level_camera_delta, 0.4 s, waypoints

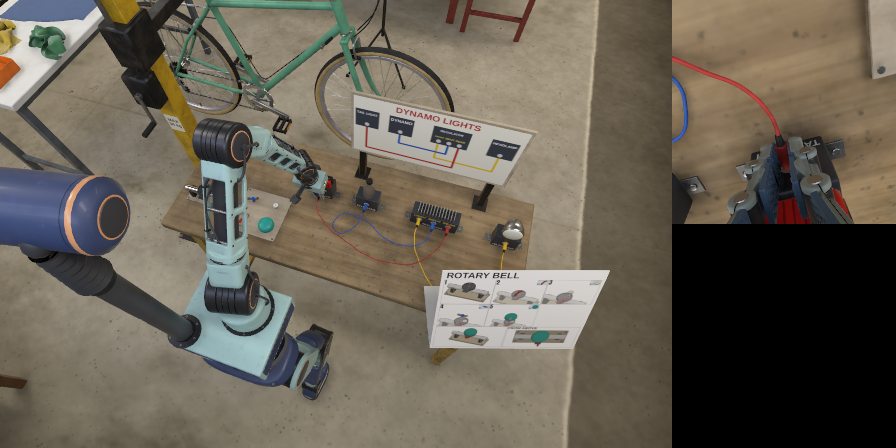R -107 1164 750, 10 96 26, -94 1 34, 10. Base. Camera 2066, -4 88 47, 100 4 0

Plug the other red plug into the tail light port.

R500498500501499500517 B500500500
